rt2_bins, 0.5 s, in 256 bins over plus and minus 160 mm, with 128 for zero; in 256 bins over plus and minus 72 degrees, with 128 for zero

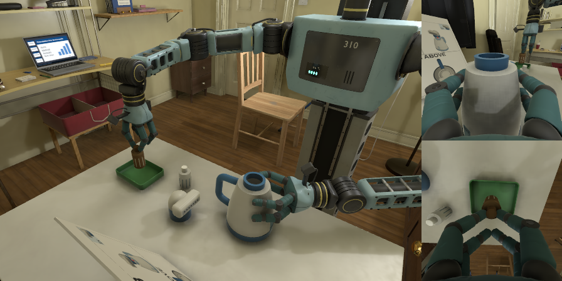R 574 -342 117, 0 0 -100, 21 -98 0, 12, tips 18 -15 131, 19 14 131, -19 7 128, -19 -8 128. L 493 28 101, 71 -71 0, -71 -71 -1, 69, tips 18 42 131, 19 -44 131, -19 -56 131, -19 56 131. Base. Camera 882 264 522, -61 -60 -52, -71 71 1

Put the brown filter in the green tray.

0 128 128 103 128 128 128 255 128 125 129 128 132 129 128 131 129 128 125 129 128 128 128 128 128 128 131 128 128 128 128 128 128 128 128 128 128 128 128 128 128 128
